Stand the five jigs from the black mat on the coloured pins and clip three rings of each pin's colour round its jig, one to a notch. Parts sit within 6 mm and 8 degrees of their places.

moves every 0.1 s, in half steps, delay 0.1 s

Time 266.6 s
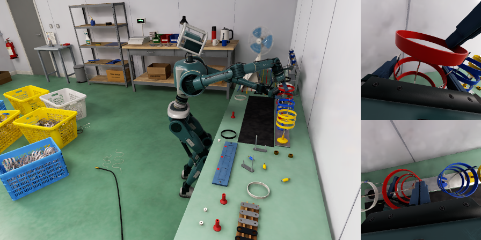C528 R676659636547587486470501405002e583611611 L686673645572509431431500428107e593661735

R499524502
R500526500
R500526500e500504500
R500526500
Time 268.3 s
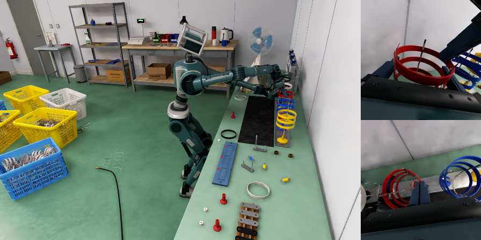C528 R676669636547587486470501405002e584615610 L686677645572509431431500428107e592664734

hold
hold
R500498500 L499500502
R500484500 L487500515
R500468500 L468500533
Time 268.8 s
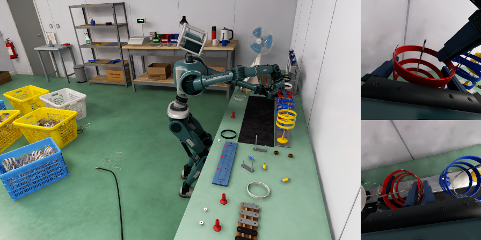C528 R676669636547587486470501405016e584615610 L686677645572509431431500428110e592664734

R499446502 L447496554
R499432502 L429488566e496500619
R500436500 L423476573
R500456500 L423464573
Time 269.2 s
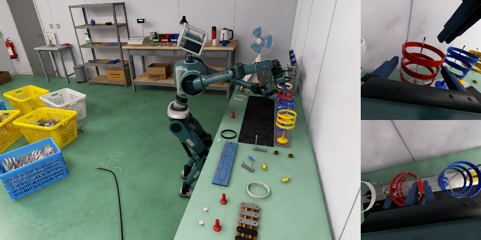C528 R676659636547587486470501405016e583611611 L676676655572509432431500427110e592666753

R500478500 L422460567
L420458558
L429470539
R501500498 L443484519e485490538
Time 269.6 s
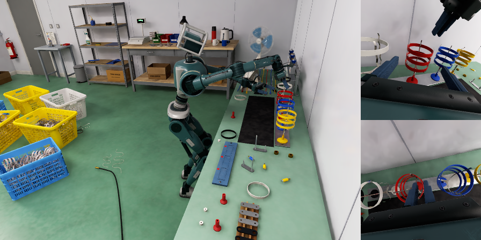C528 R676653636547587486470501405016e582609612 L659668669572509432431500427110e588662775

L468496506
L489498501
hold
hold
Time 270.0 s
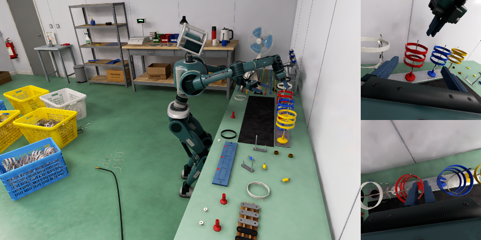C528 R676653636547587486470501405016e583609612 L651666672572509432431500427110e586661780

hold
B499497499
B497494496
B495489494
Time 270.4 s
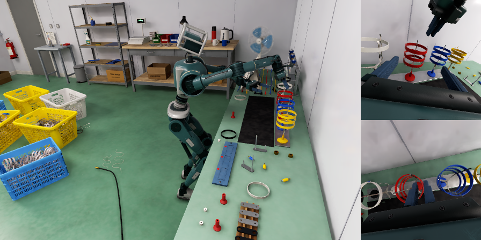C528 R676653635547587486470501405016e582609612 L651666671572509431431500428110e586661779

B494485491
B492480489
B490476487
B488472485
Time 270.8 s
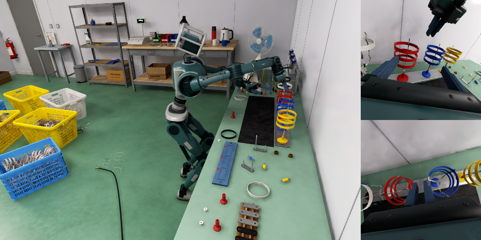C528 R671654624547587484467501406016e578609604 L647666660570509429429500430110e585661772

B487469483
B486467482
B485465481
B484463479
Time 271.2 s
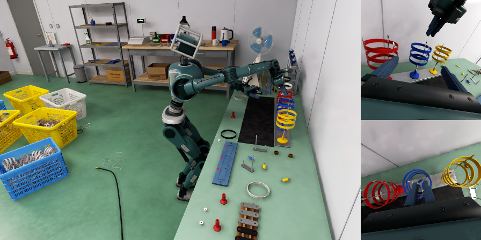C528 R661653603546587482462501407016e567609589 L639666640567509426426500433110e583661756

B483462478
R498500499 B483461478
B484461479
B484461479
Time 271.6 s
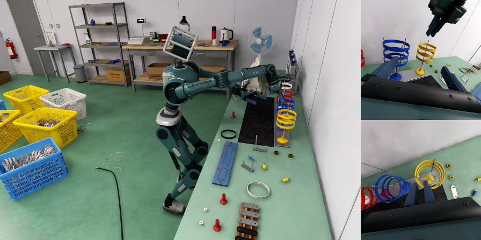C528 R649653581545587480457501410016e553609570 L629666619562509422422500437110e578661735

B484463479
B484464479
B485466481
B486468482
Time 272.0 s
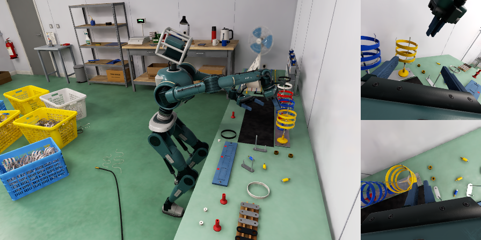C528 R632653554544587477451501413016e537609552 L615666594557509418418500443110e573661715

B488471484
B489474486
B491478488
B492482490
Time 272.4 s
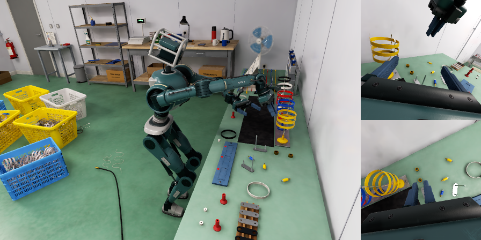C528 R620653537542587475447501415016e524609538 L604666578553509416415500447110e568661700

B494487492
B496491495
hold
hold
